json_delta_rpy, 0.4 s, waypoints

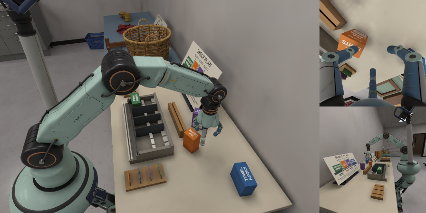R 575 132 143, 0 0 -100, 56 -83 0, 77, tips 0 -47 147, 40 24 146, -40 24 147. Base. Camera 362 -422 821, 2 75 -66, 100 -5 -3

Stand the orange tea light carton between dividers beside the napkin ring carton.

{"arm": {"position": {"x": -49.7, "y": 41.1, "z": -0.3}, "rotation": {"roll": 0.0, "pitch": 0.0, "yaw": 1.5}, "grip": 0.55, "thumb": {"thumb_x": 0.0, "thumb_y": 0.7, "thumb_z": 0.2}, "index": {"index_x": -0.6, "index_y": -0.5, "index_z": 0.0}, "middle": {"middle_x": 0.5, "middle_y": -0.3, "middle_z": 0.0}}, "base": {"forward": -0.1, "left": 0.1, "turn_left": 0.0}}
